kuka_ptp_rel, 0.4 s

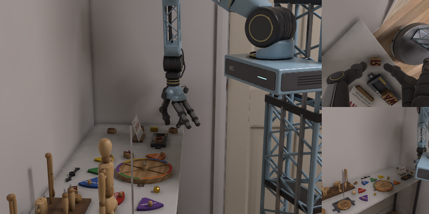R joints 62 55 -12 116 50 14 127, 221 -525 53, 0 0 -100, -42 91 0, 45, tips 0 -35 176, 30 124 157, 0 33 178, -30 125 157. Torso joints 701. Camera 947 1395 647, -32 -92 -25, -94 33 -1

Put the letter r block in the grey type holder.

PTP_REL {A1 1.44, A2 1.82, A3 1.59, A4 -0.82, A5 0.76, A6 -1.59, A7 -1.17}
